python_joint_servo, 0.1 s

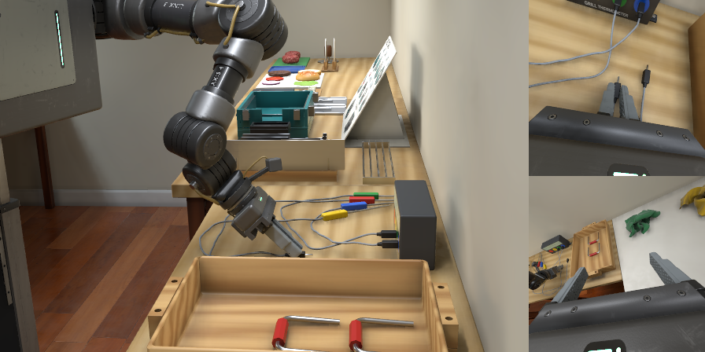R joints 36 102 -32 128 -33 3 -67, 477 -434 324, 72 39 -58, 35 -92 -18, 110. L joints 90 -2 -139 105 -75 -45 50, 543 174 18, 64 26 -72, 38 -93 0, 11. Torso joints 793. Camera 1069 -875 513, -46 84 -29, 88 47 -4
right.servo_j([0.633, 1.779, -0.566, 2.236, -0.573, 0.056, -1.164])
right.gripper.move(0.110)
left.servo_j([1.575, -0.030, -2.417, 1.835, -1.316, -0.778, 0.878])
left.gripper.move(0.011)
torso.move(0.793)

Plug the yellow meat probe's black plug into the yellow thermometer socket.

right.servo_j([0.633, 1.780, -0.567, 2.237, -0.572, 0.056, -1.163])
left.servo_j([1.617, -0.008, -2.402, 1.875, -1.325, -0.763, 0.877])
left.gripper.move(0.000)
